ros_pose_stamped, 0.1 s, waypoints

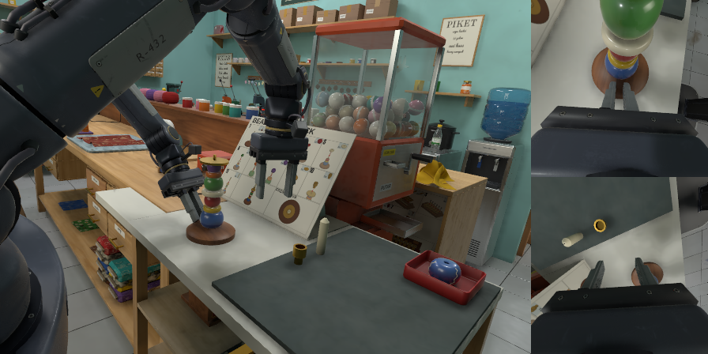R 565 -74 150, 0 0 -100, -95 30 0, 56. L 506 130 34, 14 -64 -76, -98 -21 0, 13. Base. Camera 103 -543 355, 66 71 -26, 75 -66 9
right_pose: {position: {x: 0.5655, y: -0.0735, z: 0.1503}, orientation: {x: 0.593, y: -0.806, z: -0.002, w: 0.001}}
right_gripper: {position: 0.0558}
left_pose: {position: {x: 0.5061, y: 0.1297, z: 0.0341}, orientation: {x: 0.729, y: -0.589, z: 0.271, w: 0.217}}
left_gripper: {position: 0.0127}
base: {forward: 0.0000, left: 0.0000, turn_left: 0.000}

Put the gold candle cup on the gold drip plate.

right_pose: {position: {x: 0.5736, y: -0.0975, z: 0.1274}, orientation: {x: 0.653, y: -0.757, z: -0.001, w: 0.001}}
right_gripper: {position: 0.0528}
left_pose: {position: {x: 0.5053, y: 0.1303, z: 0.0264}, orientation: {x: 0.735, y: -0.586, z: 0.263, w: 0.215}}
base: {forward: 0.0000, left: 0.0007, turn_left: 0.000}
